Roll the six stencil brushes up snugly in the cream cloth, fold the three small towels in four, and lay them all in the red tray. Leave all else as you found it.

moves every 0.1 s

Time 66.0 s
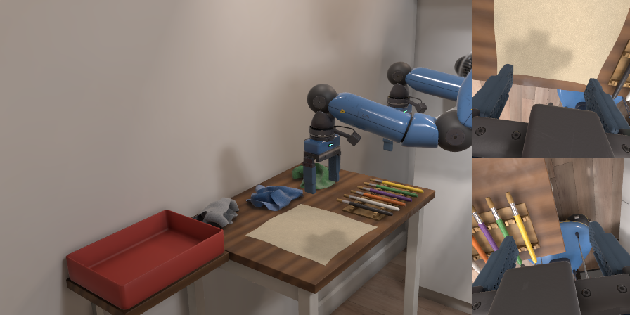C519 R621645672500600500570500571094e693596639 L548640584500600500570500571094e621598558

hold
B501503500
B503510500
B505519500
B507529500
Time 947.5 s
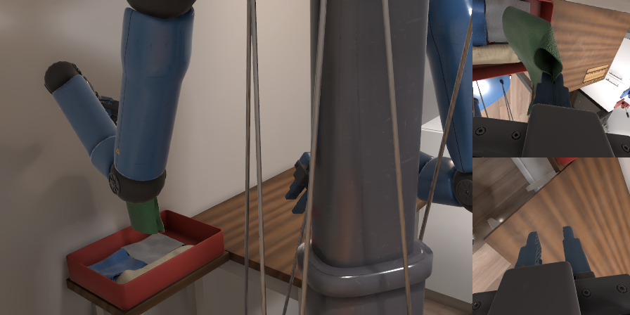C519 R525634543457582538471447580031e593588453 L428600560540582542556442560003e449587479

L486504488498499503500
L487505488497499503500
L486508487497499503500
L486510486497500503500
L487512487496500503500
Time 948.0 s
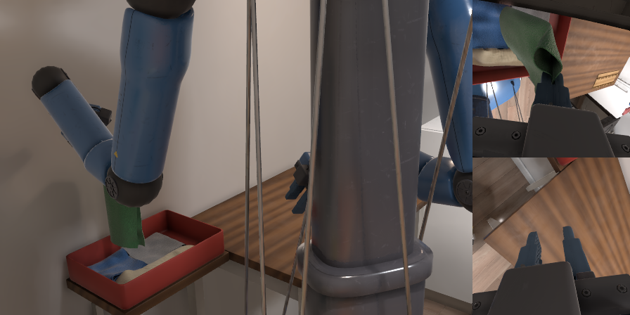C519 R525634543457582538471447580031e593588453 L421603553535585539557447563003e448588476

L489513489496500503500
L493512492497500503500
L496510496498500502500
L498509499498500502500
L499509500
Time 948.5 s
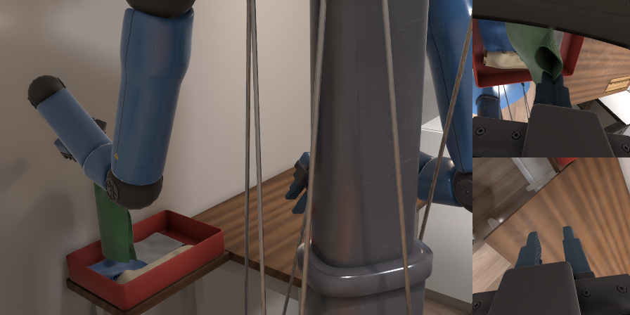C519 R525634543457582538471447580031e593588453 L416610549531589534560454566003e449588475

L499505500499500501500
L499501499
hold
hold
hold
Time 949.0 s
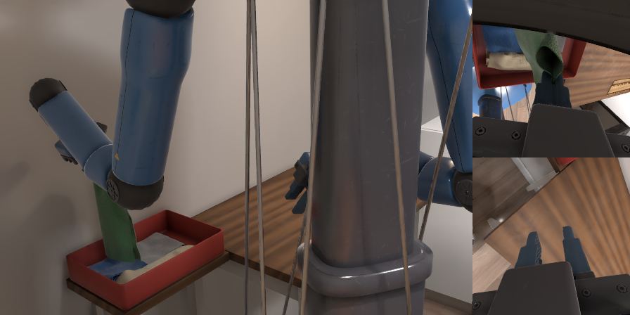C519 R525634543457582538471447580031e593588453 L416612549530589533560455566003e449588475

hold
hold
hold
hold
hold
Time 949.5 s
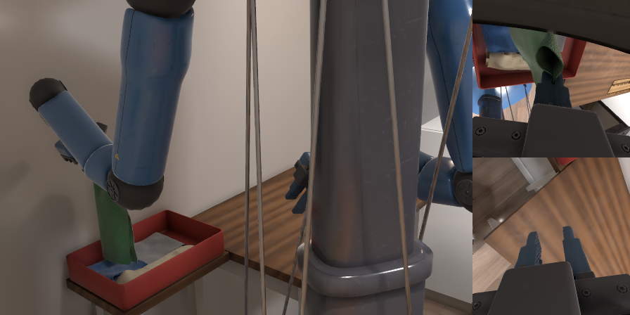C519 R525634543457582538471447580031e593588453 L416612549530589533560455566003e449588475

hold
hold
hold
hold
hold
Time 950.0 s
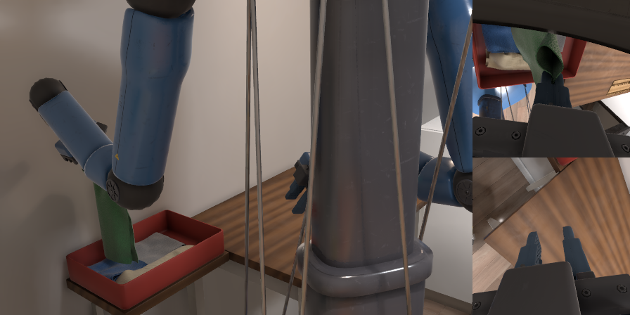C519 R525634543457582538471447580031e593588453 L416612549530589533560455566003e449588475

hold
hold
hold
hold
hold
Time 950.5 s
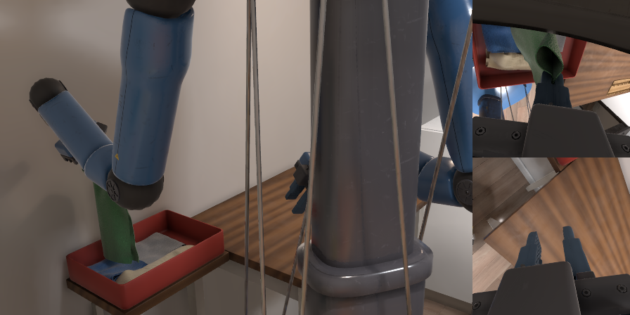C519 R525634543457582538471447580031e593588453 L416612549530589533560455566003e449588475

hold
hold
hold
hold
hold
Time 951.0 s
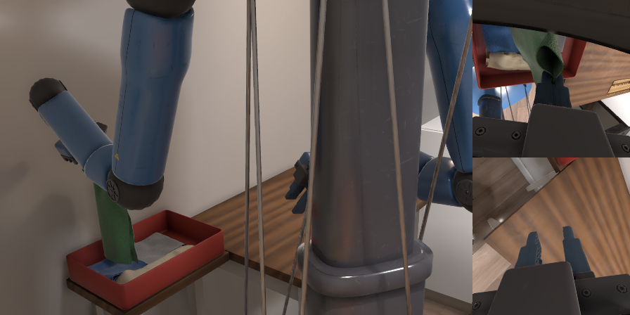C519 R525634543457582538471447580031e593588453 L416612549530589533560455566003e449588475

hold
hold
L501503501
L503507503500500501500
L504508504499500501500
L504507504499500501500
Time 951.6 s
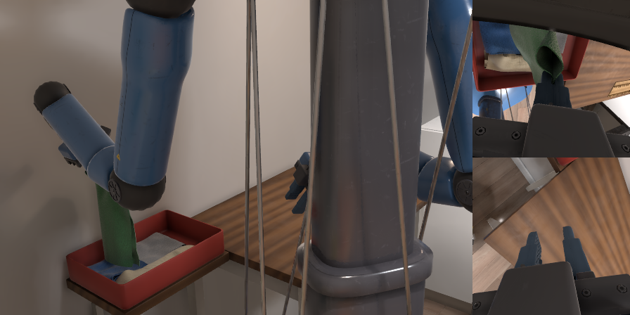C519 R525634543457582538471447580031e593588453 L417614550530590533560456566003e450589475

L505506505499500501500
L507506507498500502500
L507506508
L508506509499500502500
L509507510498500502500
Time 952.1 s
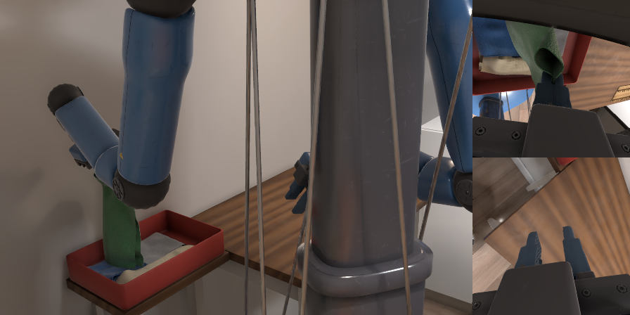C519 R525634543457582538471447580031e593588453 L421618554527591530562460568003e452589476

L509508510498500502500
L510509511498500502500
L511510511498500502500
L510510511498500502500
L510509511497500502500
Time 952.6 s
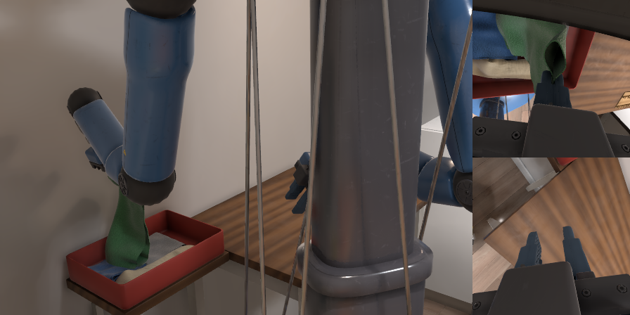C519 R525634543457582538471447580031e593588453 L427624560524594526563465569003e454588479

L509510511497500503500
L509511510498500503500
L509511510498500502500
L509511510497500502500
L509511509497500503500
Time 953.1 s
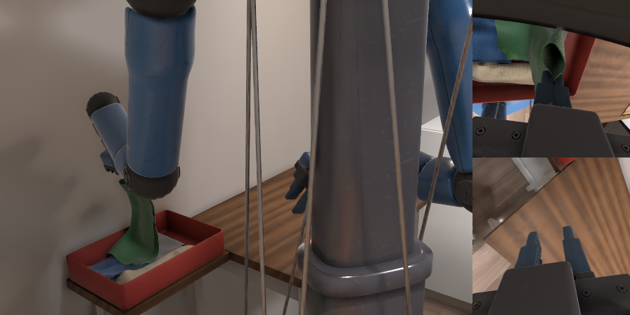C519 R525634543457582538471447580031e593588453 L432630566519596521565472571003e455587483

L509511509497500503500
L508511509497500503500
L508511509497500503500
L508511509497500503500
L508511509497500503500
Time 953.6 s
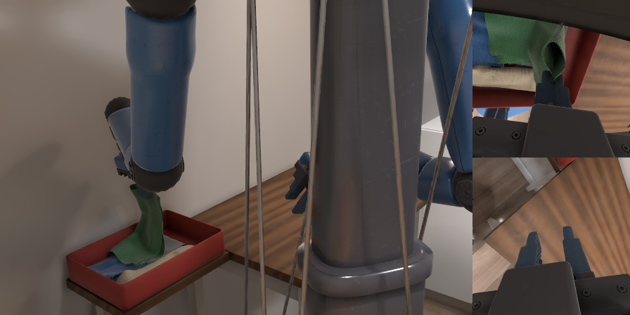C519 R525634543457582538471447580031e593588453 L436636571514598516566479572003e457586488

L507511508497500503500
L507510507497500503500
L507510508497500502500
L507510508497500502500
L507510507498499503500
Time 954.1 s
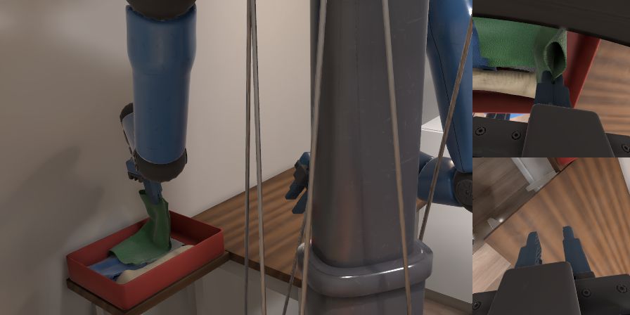C519 R525634543457582538471447580031e593588453 L440642576509599510567487573003e458583493

L507509507498500503500
L504505504
hold
L500500500
hold
hold
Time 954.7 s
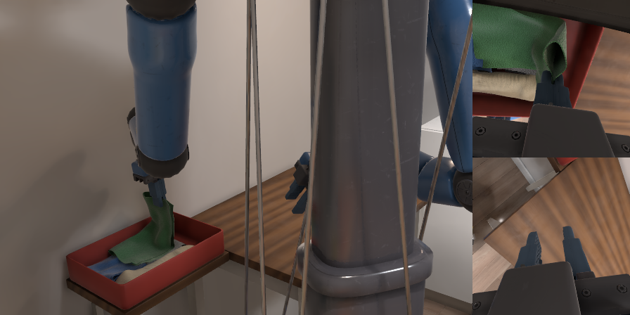C519 R525634543457582538471447580031e593588453 L442644577507599508567489573003e459582496

hold
hold
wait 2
L496502496502499498500
L492505492505499495500
L491506490506500494500
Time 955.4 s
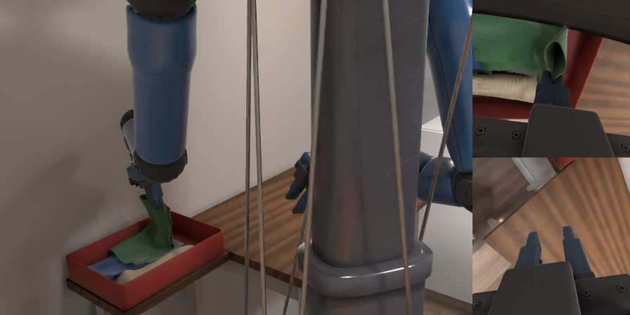C519 R525634543457582538471447580031e593588453 L439646575512598513566482573003e458583493

L491507489506500494500
L491509490506500494500
L491510491506500495500
L491512490506500495500
L491512490506500495500
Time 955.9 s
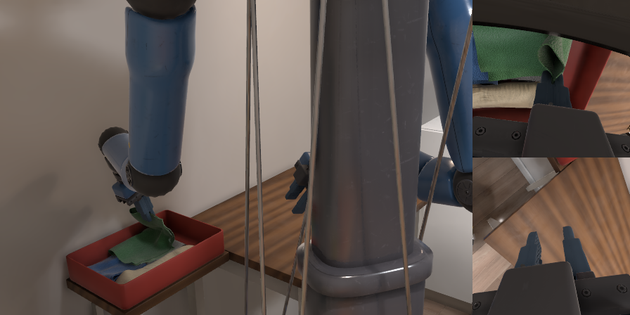C519 R525634543457582538471447580031e593588453 L435651570521595523564469571003e456587485

L490513490506500495500
L490513490506500495500
L491512490505500495500
L491512490505500496500
L491511491505500496500
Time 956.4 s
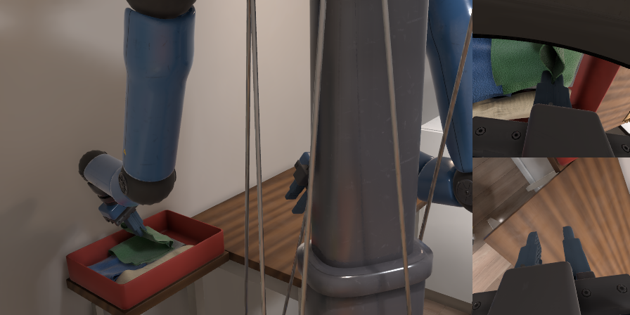C519 R525634543457582538471447580031e593588453 L429658564530589533560455566003e454588480

L492510491504500496500
L492509492504500497500
L492509492504500497500
L492509491504500496500
L492509492504500496500
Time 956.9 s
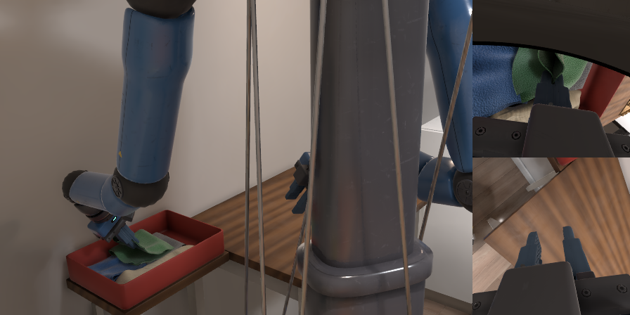C519 R525634543457582538471447580031e593588453 L425664560536584540556446562003e451588477

L492509493504500497500
L493508493503500497500
L496505495
hold
hold
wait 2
